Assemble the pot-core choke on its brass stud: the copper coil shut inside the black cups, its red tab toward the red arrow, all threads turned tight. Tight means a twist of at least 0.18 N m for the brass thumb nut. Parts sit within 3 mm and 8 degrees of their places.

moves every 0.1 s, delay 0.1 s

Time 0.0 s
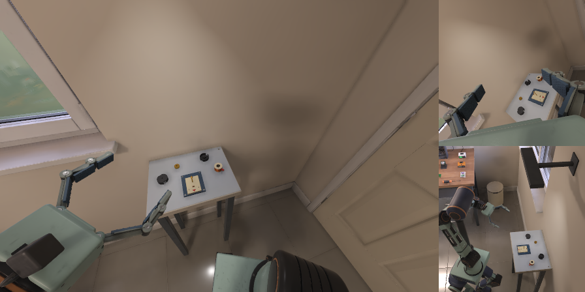C543 R459571295532518593584540463138e512524202

hold
B499499504
B496498514
B492496529
B489493542
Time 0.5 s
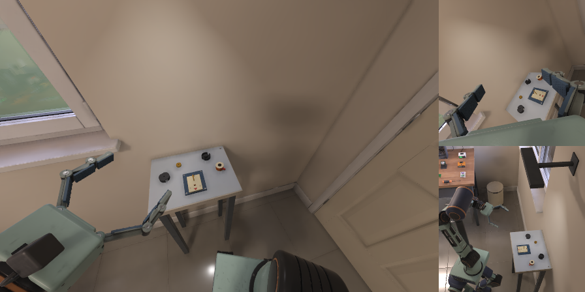C543 R459571295532518593584540463138e512524203

B485491555
B483489563
B481488571
B481487573
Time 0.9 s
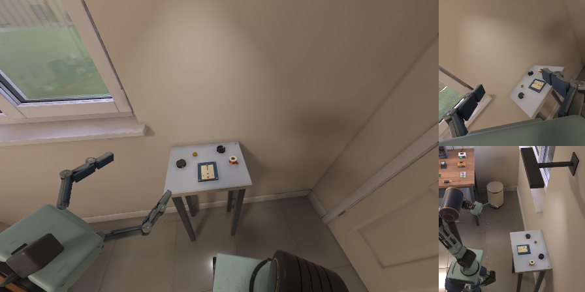C543 R459571295532518593584540463138e511524204

B481487574
B481488571
B482489567
B485490558
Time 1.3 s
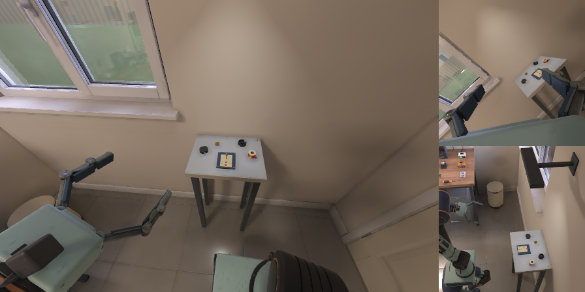C543 R459571295532518593584540463138e511524204

B488492547
B491495534
B495497521
hold
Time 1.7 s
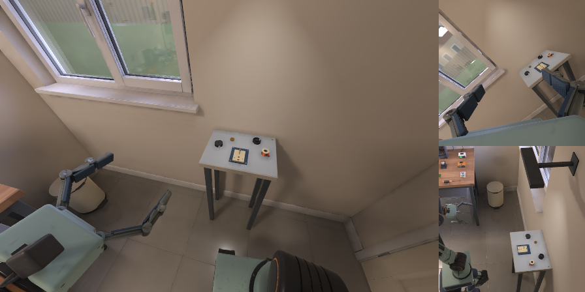C543 R459571295532518593584540463138e512524203

hold
hold
hold
R498487498500500500460
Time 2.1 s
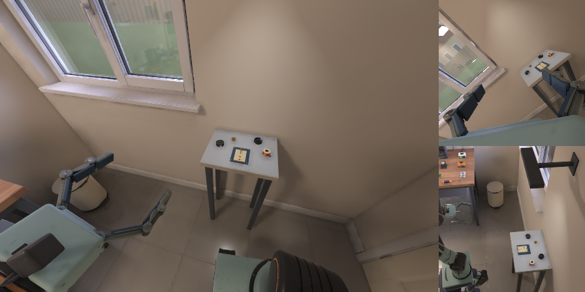C543 R459571295532518593584540463138e513524202

R495473497500500500460
R492460495501500501460
R491453494502500502460
R492448492502500503460e509491510
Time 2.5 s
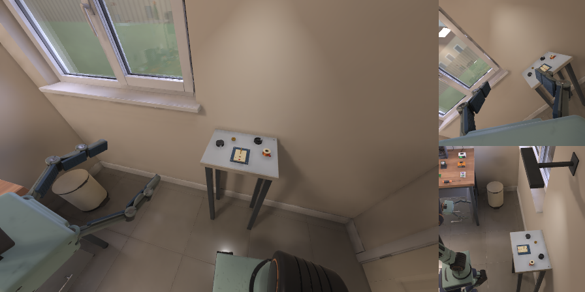C543 R456558293532518593584541463108e515522204

R493446492503499504469e508492510
R494446492504499505500e506495506
R494446491504499506500e504497503
R495446490504499507500e503497503
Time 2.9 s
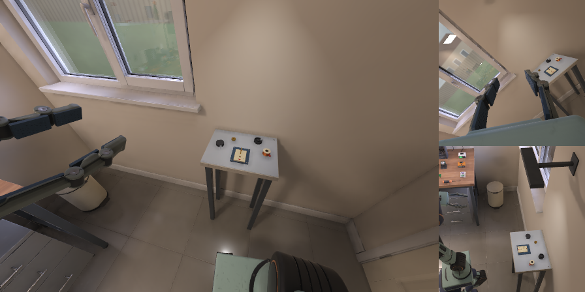C543 R453535290530517594581548466070e519519208

R497446491504499508500e502497504
R498446490504498510500e503498504
R499445490505498511500e503498503
R502446489505497512500e503498503
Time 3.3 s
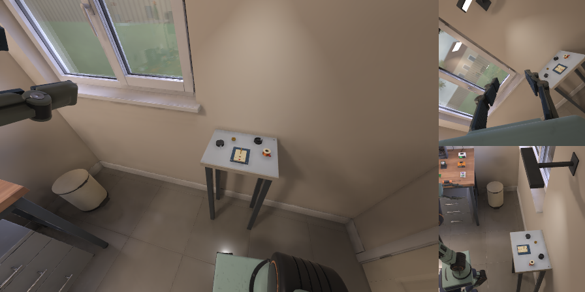C543 R452512285525517595574560470070e520517210

R503447490505497513500
R507446491505496514500e503501496
R509447493506495514500e505500496
R513447492506494514500
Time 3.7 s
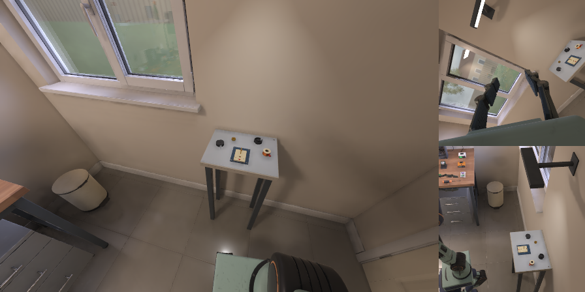C543 R454489281517516597562575477070e521517211

R516448494505494514500
R521450497505494513500
R526454499504494511500
R533459502503493509500
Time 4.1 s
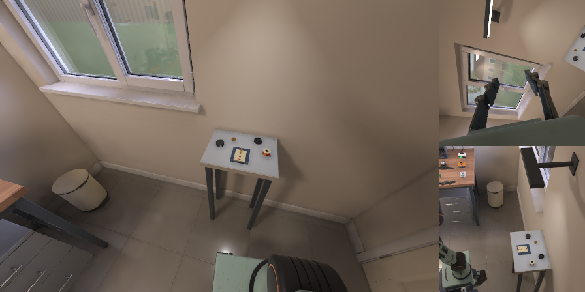C543 R462467279504512599547587488070e526514214

R538466506502492507500e536493509
R542477510500493504500e539497505
R544487512498494500500e540499502
R545499514496495496500
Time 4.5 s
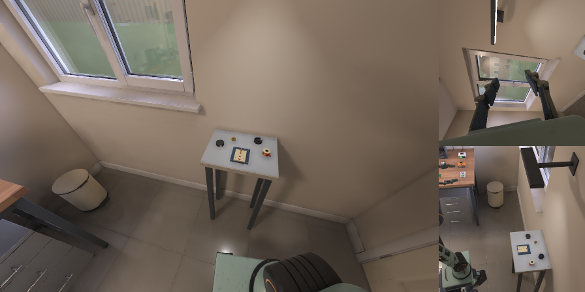C543 R479454282492512599541591493070e540512218

R548507517495496494500
R548515520494497493500
R547522521493498492500
R544526521493499491500
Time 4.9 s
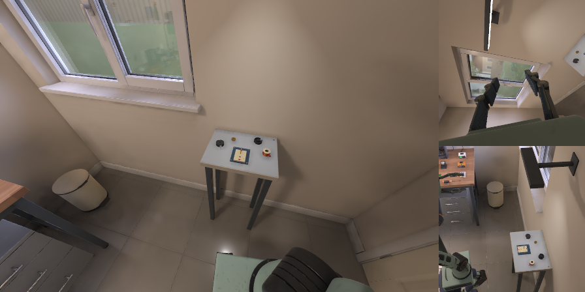C543 R500458290486520597549586489070e559514218

R542528520493500490500
R540530520493500490500
R539532521493500490500
R539533521493501490500
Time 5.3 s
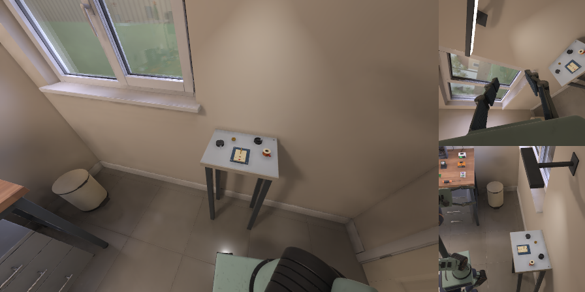C543 R518471299488531594561577482070e573519217

R538532521493502491500
R537533522493502491500
R537534523494501490500
R535534523494501490500
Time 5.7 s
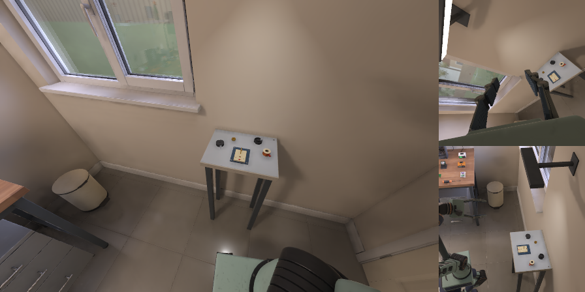C543 R534485309495541591571566474070e583524217

R534535523494502491500e517510504
R532537524494502491500
R530537524494501491500
R529538524494501491500
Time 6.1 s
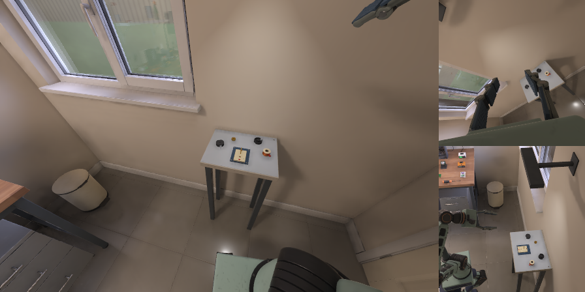C543 R548501320503549587579553468070e590529217

R528539524494501491500
R526540525495501491500e509507503
R525540526495502491500e505504500
R523541526495502492500e500501498
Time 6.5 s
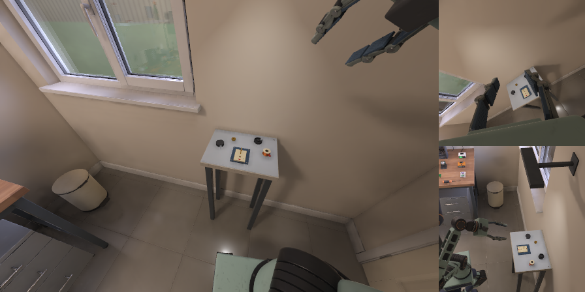C543 R560518331511555583585539463070e595532218

R521541526495501492500e500499501
R519543527495501492500e501498505
R516543528496501493500
R513543528496501494500
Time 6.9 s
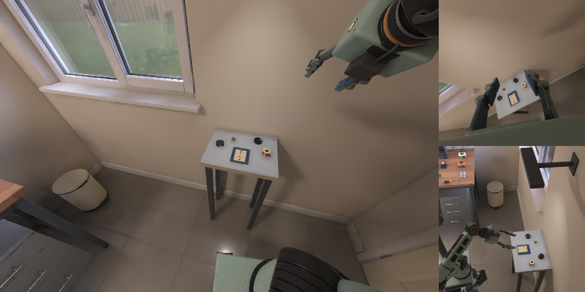C543 R569536343519559578588526460070e596532219

R512544529496501494500e495491512
R510545530497501494500e493489516
R507544530497501494500e490485518
R504543529498501495500e486482521
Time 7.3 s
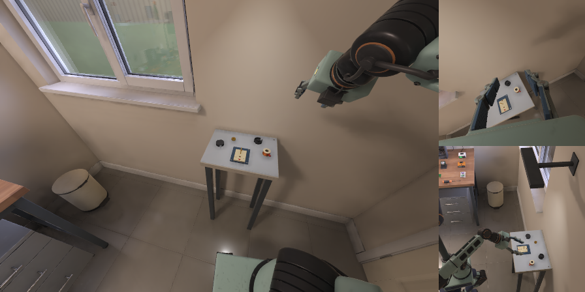C543 R574555355525562575589515457070e594528224

R502544530498500496500e482480525
R500544530498500496500e477479529
R498545531498500496500e471477534
R495543531499501497500e465477538
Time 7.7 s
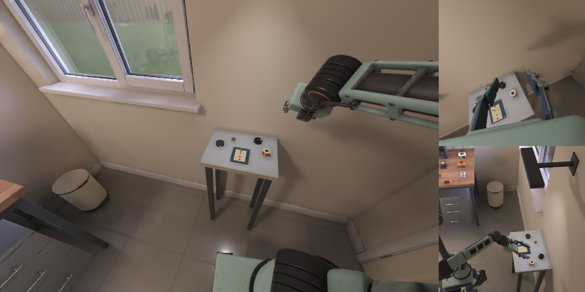C543 R574575369530563572590507456070e586520235

R494543530499501497500e464479543
R493538527e463483541
R493530522500500499500e465488535
R494525519500500499500e482497533
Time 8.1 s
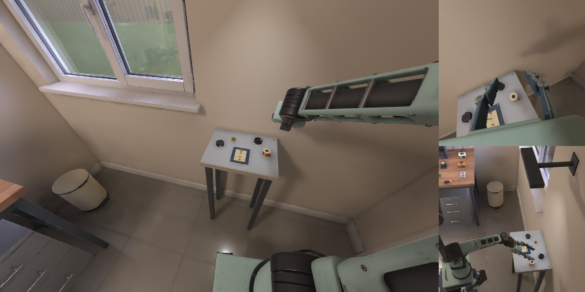C543 R572593380533563570590503456070e571511253

R492527522500500499500e517512539
R491533525500500499500e538523547
R489539527
R486541528500500499500
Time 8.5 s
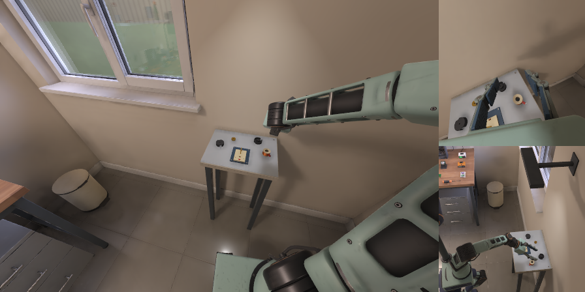C543 R568607390534563570590501455070e574515270

R485539526
R486535524
R489528520
R490525517
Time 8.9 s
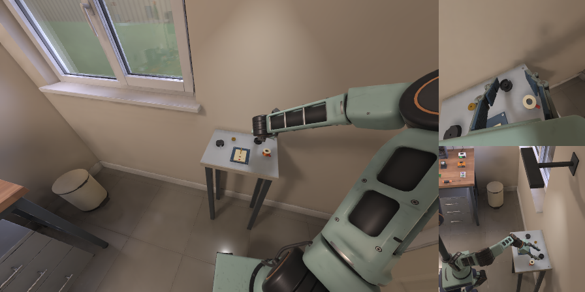C543 R563624401535563569589500455070e583529292

R492520513e499516522
R495510507e497507511
hold
hold
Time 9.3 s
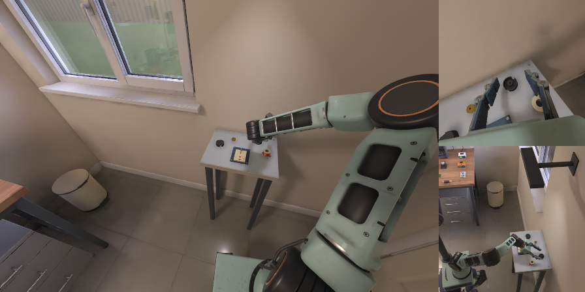C543 R560631405535563569589500455070e583536302

hold
hold
R498507504500499500494
R497515508
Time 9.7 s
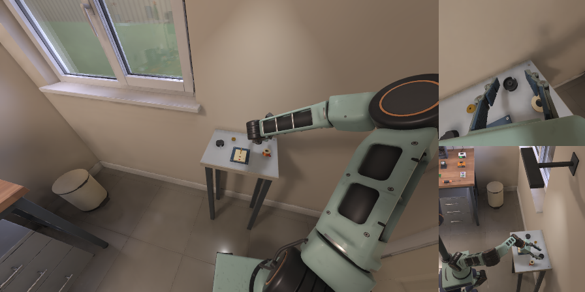C543 R560631405534563570590500456070e583536302

R496520511
R496521511500499500500e506523518
R497519508e511525514
R500516506e509521510
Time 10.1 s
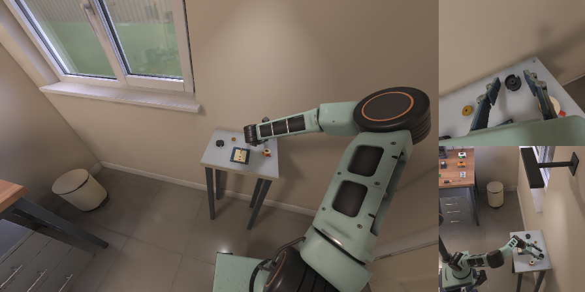C543 R558639410534563570590500457064e585543308

R501513505e505515507
R501511503
R501507502
hold
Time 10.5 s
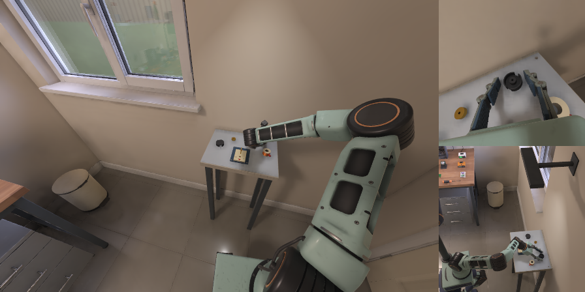C543 R558645411533563570590500457064e587550311

R500500500
hold
R500500500500500500476
hold
hold
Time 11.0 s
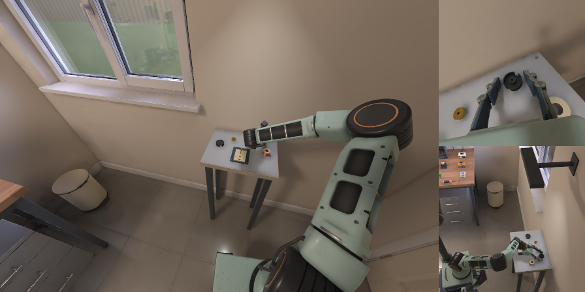C543 R558645412533563570590500457058e587551312

hold
hold
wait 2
R500500500500500500490
hold
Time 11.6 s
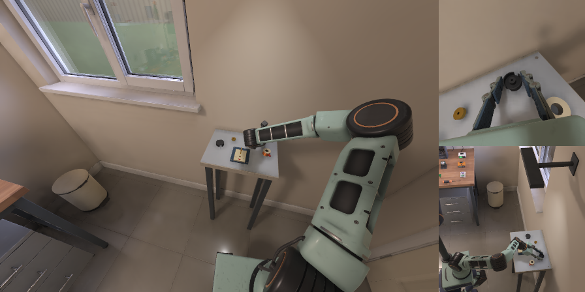C543 R558645412533563570590500457047e587551312

hold
hold
hold
R500489500500498499500
R500477500500495499500
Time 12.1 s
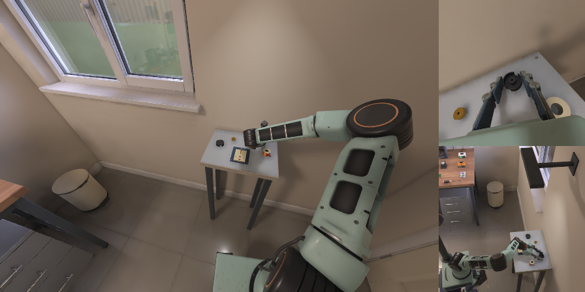C543 R558644412533563570590500457047e587551312

R499466499500490500500
R497463497500486501500e506471467
R492469492500484500500
R485479486500484500500
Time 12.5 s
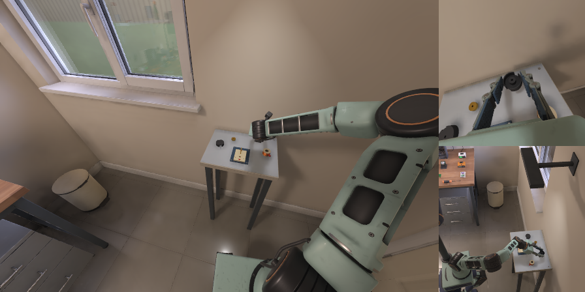C543 R557630411521563575596500473047e589541302

R480491481500484500500
R477498477500483500500
R476501476499483500500
R476501476499483500500
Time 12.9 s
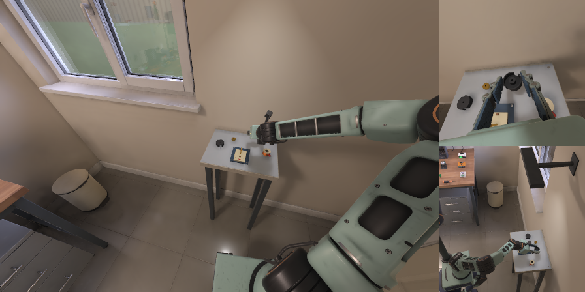C543 R549626402502563578600500497047e593535290

R475502476500483500500
R475502475500483500500
R476502476500484501500
R477501477500484500500
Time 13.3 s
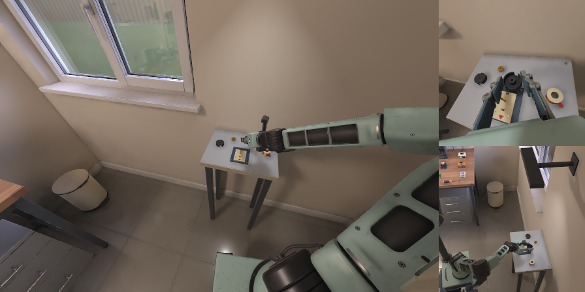C543 R538627391483563576598499522047e596534283

R482501481499487500500
R487500487499491500500
R493501494
hold
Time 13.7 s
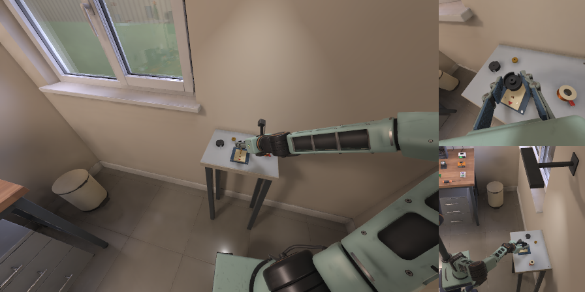C543 R531627384471563572592500538047e598533278

R500500500
hold
hold
hold
R501501499500499500500
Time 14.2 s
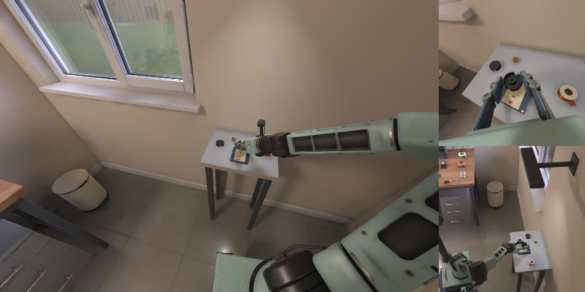C543 R531627384471563572592500538047e598533278

R501503499
R501505499500499501500
R500505499
R500504499
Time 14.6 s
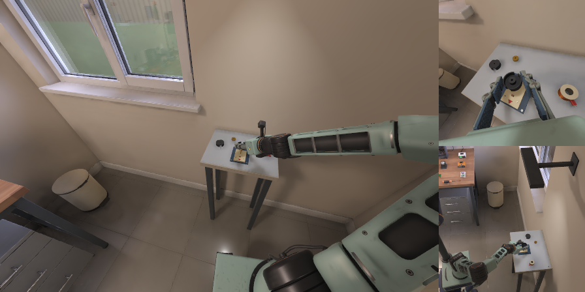C543 R531629383469563571592500539047e600535278

R500504499
R500504500
R500504500
R500505500
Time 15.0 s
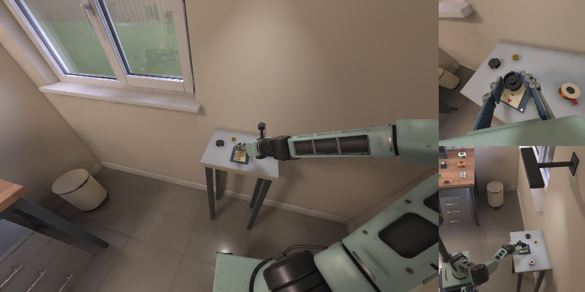C543 R531630383469563571592501539047e601537279

R500506500
R500506500
R500505500
R500505500
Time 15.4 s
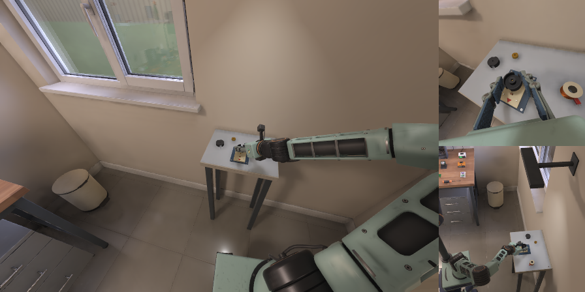C543 R531633383469563571592500539047e603540280

R500506500
R500506500
R500505500
R500505500
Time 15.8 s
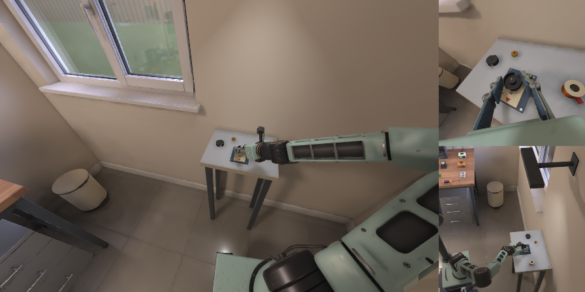C543 R531635383469563571592500539047e605543282

R500505499
R500505499
R500506500
R500506500
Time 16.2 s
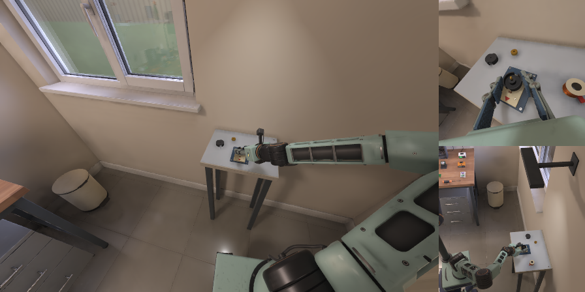C543 R531638383469563571592500539047e607545283

R501505500
R501505500
R500506500
R500504500
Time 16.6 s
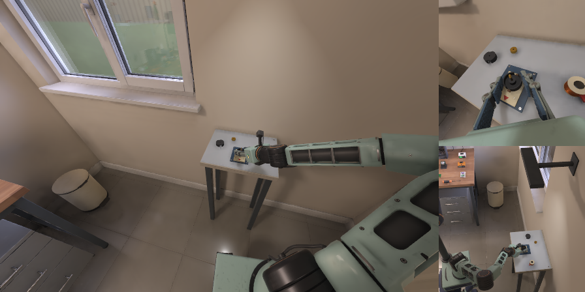C543 R531640383469563571592500539047e608548284

hold
R500501500
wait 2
R500502500500500500513
hold
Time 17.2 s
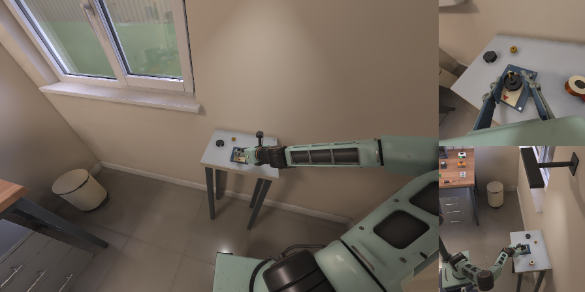C543 R531641383469563571592500539047e609549285

hold
hold
hold
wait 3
R501490497500500500510e492484493
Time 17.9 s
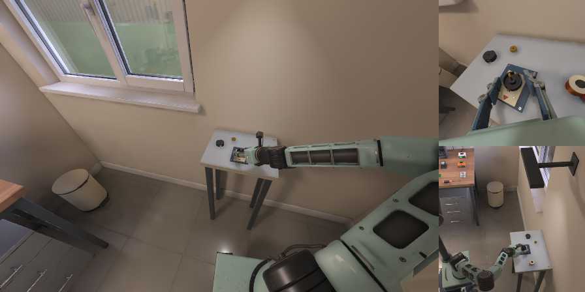C543 R531641383469563571592501539060e609550285

R503479495e486471484
R507471492500499499500e483464475
R513472492
R526482496499499500500
